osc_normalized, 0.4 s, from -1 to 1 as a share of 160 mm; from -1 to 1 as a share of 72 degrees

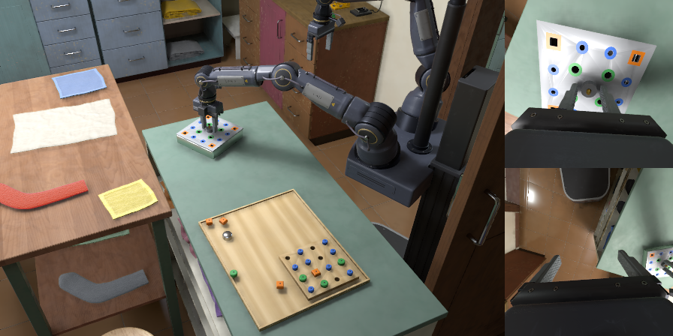R 446 -1 309, 0 0 -100, 0 100 0, 110. L 662 398 61, 0 0 -100, -98 -19 0, 42. Base. Camera -536 1451 1157, 52 -57 -64, -74 -67 -1

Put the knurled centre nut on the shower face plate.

[-0.001, -0.002, 0.001, 0.000, 0.000, 0.000, -1.00, -0.064, 0.044, 0.154, 0.000, 0.000, 0.000, 0.23, 0.000, 0.000, 0.000]
